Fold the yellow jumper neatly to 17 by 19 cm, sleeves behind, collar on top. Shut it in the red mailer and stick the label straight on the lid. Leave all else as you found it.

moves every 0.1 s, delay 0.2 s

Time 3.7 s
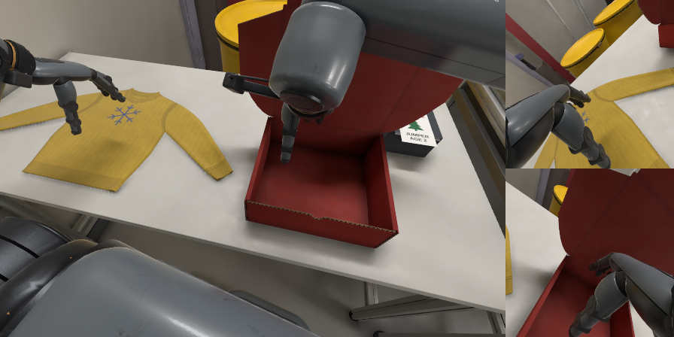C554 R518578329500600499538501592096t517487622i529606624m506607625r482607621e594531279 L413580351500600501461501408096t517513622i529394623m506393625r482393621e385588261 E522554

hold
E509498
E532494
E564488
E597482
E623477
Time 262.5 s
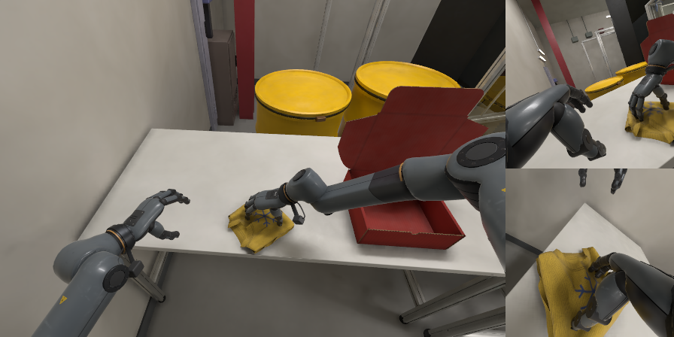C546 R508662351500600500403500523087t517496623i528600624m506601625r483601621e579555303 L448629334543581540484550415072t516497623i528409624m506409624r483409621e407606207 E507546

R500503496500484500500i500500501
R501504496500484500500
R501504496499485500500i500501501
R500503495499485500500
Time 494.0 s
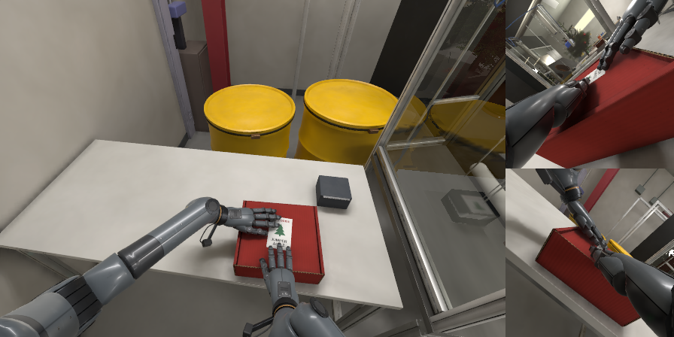C546 R514681307501596528506472596028t558603574i533642597m506653601r478643598e574619207 L498682352531595511406532488030t558397574i533356596m506345599r478355597e416614276 E507546

L513505497m500503503
Ri500500501 L513505497m500504504
L512505498m500504505
Ri500499500r500498503 L509505498
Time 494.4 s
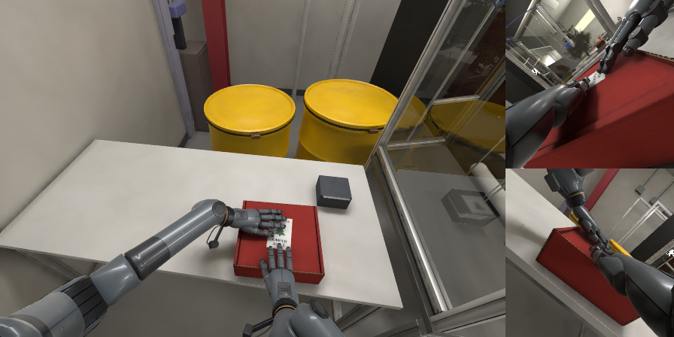C546 R514681307502596528506472596028t558603574i533642597m506653601r478644598e574619207 L503682351531594511406532488029t558397574i533357596m506346600r478355597e419615277 E507546

Ri500501499 L506505496m500504505
Ri500500499r500496504 L503505494
Rm500491509r500500499 L500505493
Ri500501498 L495505494i499503504m500505505
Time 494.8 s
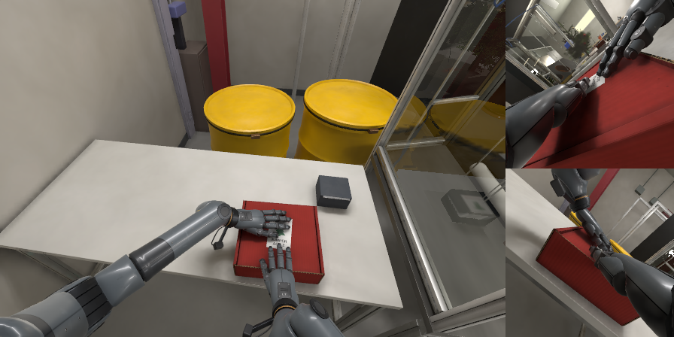C546 R514681307502596529506471596028t558603574i533642597m506653602r478643599e574619207 L505682350531594511406532488029t558397574i533357596m506346600r478355597e419615276 E507546

Ri500501499r500501498 L491505496
Rr500501498 L488505498i499503503m500505506
Rr500501497 L486505500i499504504
Rm500492508r500501497 L484505502499500503500i499505504
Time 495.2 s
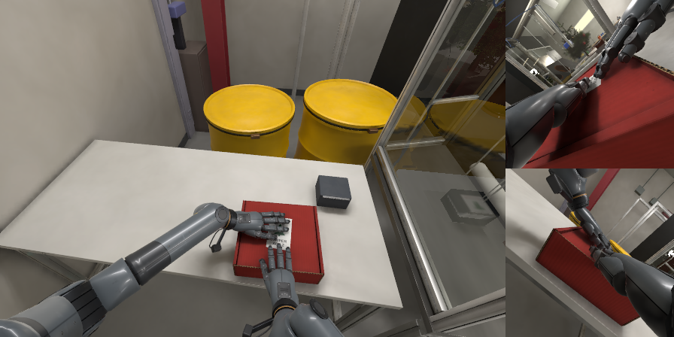C546 R514681307502596529505471596028t558603574i533643596m506652602r478643599e574619207 L503682348530595511406532489029t558397574i533356596m506346600r478355597e417615275 E507546

Rr500501497 L482505503i499504503m500506507
Rr500501496 L482505503i499504504m500505506
L482506503i499503502m500505505
Rr500501496 L483506503i499503502m500504504
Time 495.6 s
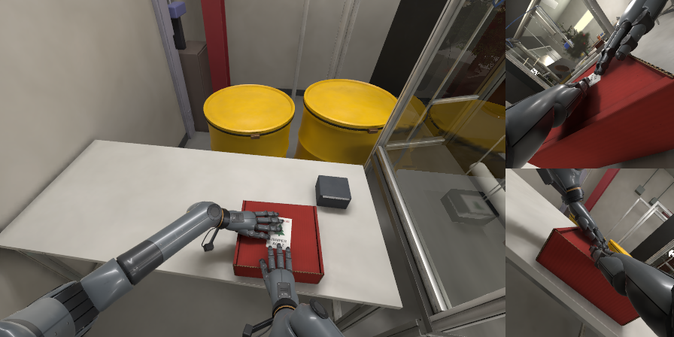C546 R514681307502596529505471596028t558603574i533643596m506653601r478644598e574619207 L497681349530595511406531489028t558397574i533358597m506347601r478356597e414614274 E507546

Rm500492509r500501498 L483506503i499503501
Rr500499503 L486506503i499502500m500505505
Rr500499503 L490506504i500501499
Rr500498503 L493505506i499503501
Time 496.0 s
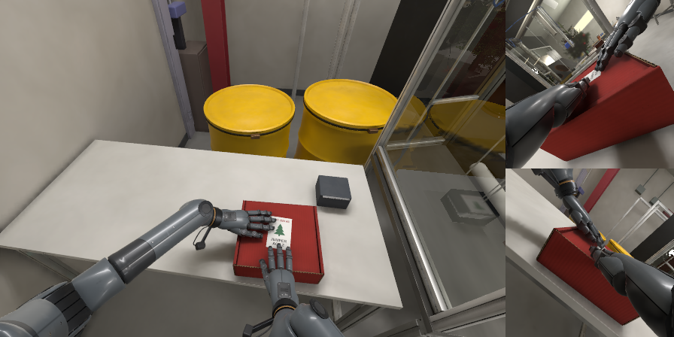C546 R514681307501596528506472596029t558603574i533643596m506654601r478645595e574619207 L491681350530595511406531489029t558397574i533357596m506346600r478356597e411613274 E507546

Rr500499501 L495505508i500499498m500506507
Rr500500501 L497505508i500499498
L499504507i499502503m500507508
Rm500492509 L500504506
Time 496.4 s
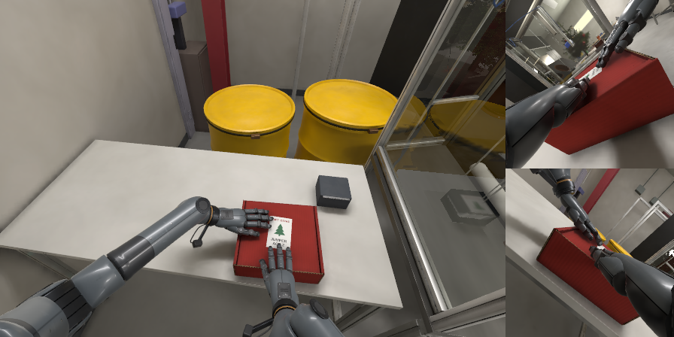C546 R514681307501596528506472596029t558603574i533643596m506654601r478644597e574619207 L489682352530595511406531489030t558397574i534356593m506345599r478355596e412613275 E507546

Rr500500499 L500504505m500508509
Rm500492508r500500499 Li499502504
Rr500501499 Lm500508508
Rr500499501 Li500500501m500508508
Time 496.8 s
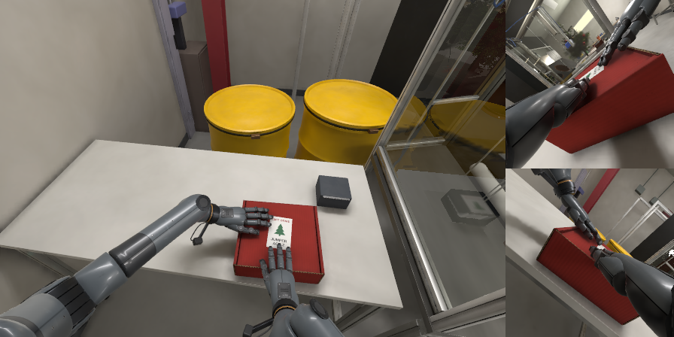C546 R514681307501596528506472596029t558603574i533643596m506654601r478645597e574619207 L490681353530595511406531490029t558397574i533357595m506346600r478355597e413612276 E507546

Rm500491509r500499501 L499505502i499502503m500508508
Rm500490510 Li499503503
R501503500 L498504502
R501501500 L498501502
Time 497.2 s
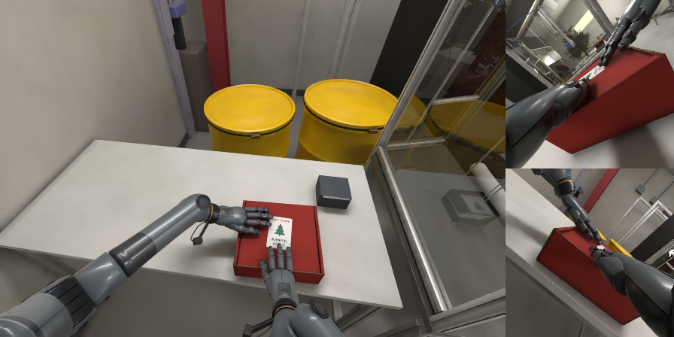C546 R514681307501596528506472596028t558603574i533643596m506653601r478644597e574619207 L490681353530595511406531489029t558397574i533357596m506347601r478356597e413612276 E507546

R501498502 L497497502i499503504m500508508
R502493503 L497491501i499503504
R505489504499501500500 L495485500i500500501m500506506
R508485504503502499500m500495505e501497495 L493479499i500498497m500502502
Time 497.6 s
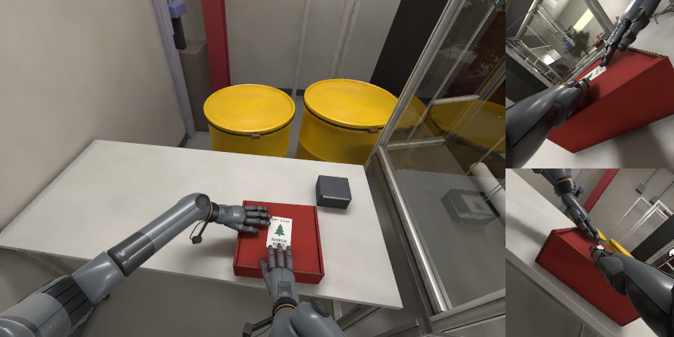C546 R514679307501596527506473596026t558603574i533643596m506649606r478644597e575619207 L489679353529595510405530489024t558397574i533360600m506352606r478356597e411612275 E507546

R510481505507503499500m500501500e499496489 L491475498500498499500i500497496m500495496
R513479505509504499500m500507493e500495487 L486473497499495498500m500493493
R519478505510504498500m500508492e503493487 L481472495499493497500m500494494
R524478505510504498500e506491486 L478472494499493497500
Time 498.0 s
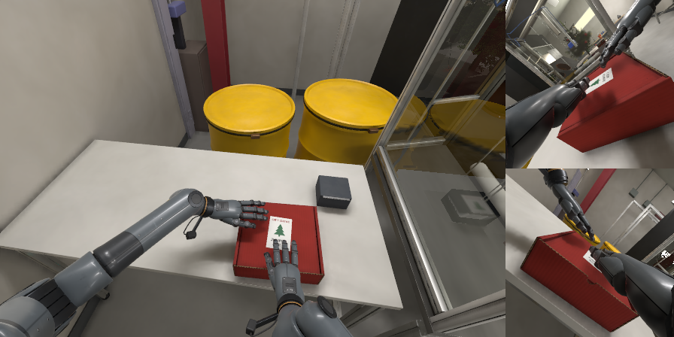C546 R519672309504594535509465593025t558603574i533643596m506647608r478644597e575618203 L484669353529595511406531485027t558397574i533358597m506350605r478356597e404609272 E507546

R530479505511504498500m500503497 L474473494499493496500
R535479505511505498500 L470473493500493496500
R538481504511505498500 L466474491500493496500
R541482503511504498500 L464476490499493497500
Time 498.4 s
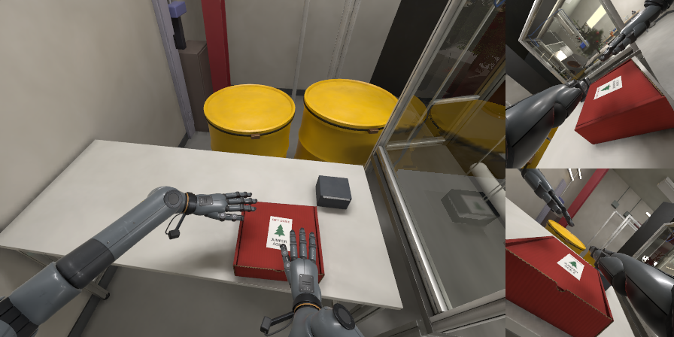C546 R531662312509587549514450586028t558603574i533643596m506653602r478644597e579613197 L474657350533593514410536475028t558397574i533358596m506347602r478356597e394605263 E507546

R543483503510504498500 L463479490499493497500
R543485503509504498500e509486486 L463481490499494497500e481483476
R540489502508503498500 L466484491499495497500
R535491502507503498500 L470487492499496498500
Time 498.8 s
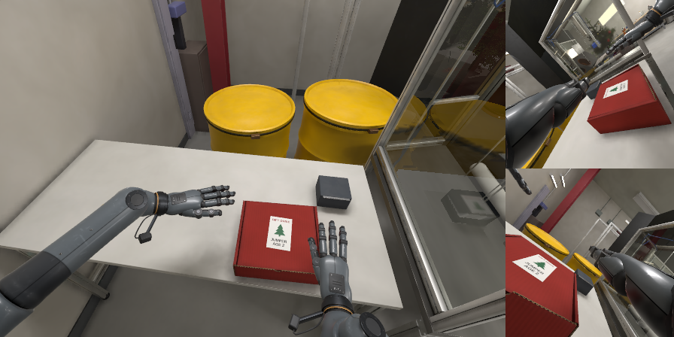C546 R550655314514578560517438577028t558603574i533643596m506653602r478644597e585607191 L458647346536592517415540465028t558397574i533358596m506347602r478356597e385598251 E507546

R528493502506502499500 L476491494499497499500
R520495501504502499500 L483495496500498499500
R512497500 L491497498500499499500
L497499499
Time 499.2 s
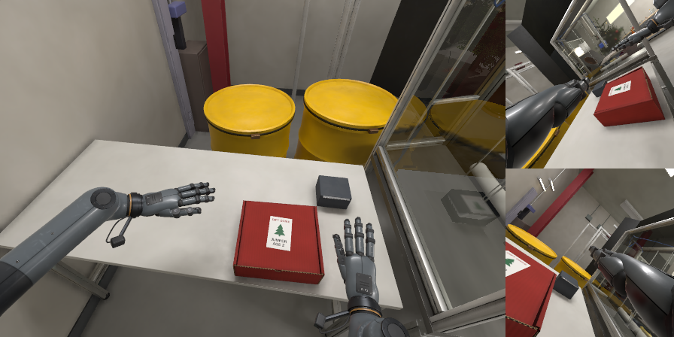C546 R562651315517573566518431570028t558603574i533643596m506653602r478644597e588603188 L447642343537591518418542461028t558397574i533358596m506347602r478356597e382594244 E507546

hold
hold
hold
L500500500
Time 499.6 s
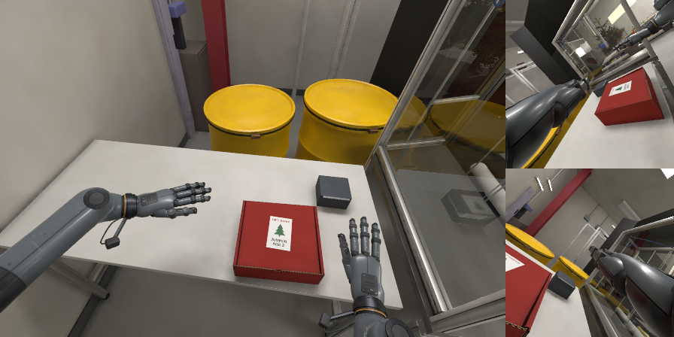C546 R563651314518572566518431570028t558603574i533643596m506653602r478644597e588603188 L447642343538591518418542461028t558397574i533358596m506347602r478356597e382594244 E507546

hold
hold
hold
hold
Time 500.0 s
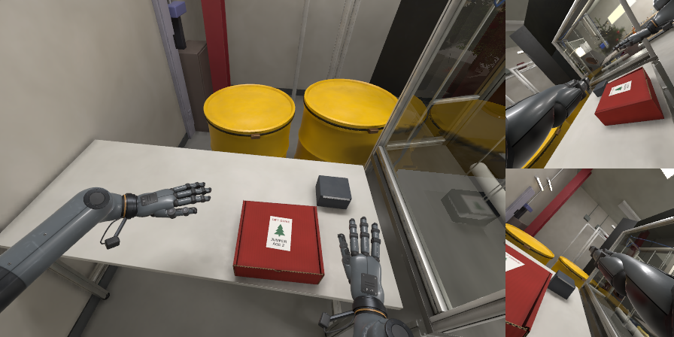C546 R563651314518572566518431570028t558603574i533643596m506653602r478644597e588603188 L447642343538591518418542461028t558397574i533358596m506347602r478356597e382594244 E507546

hold
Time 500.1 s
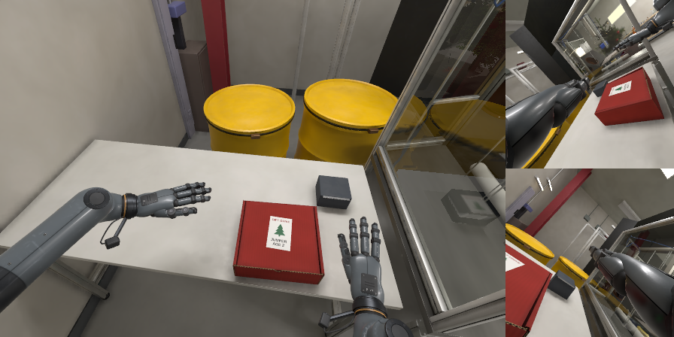C546 R563651314518572566518431570028t558603574i533643596m506653602r478644597e588603188 L447642343538591518418542461028t558397574i533358596m506347602r478356597e382594244 E507546

hold
hold
hold
hold
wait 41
done
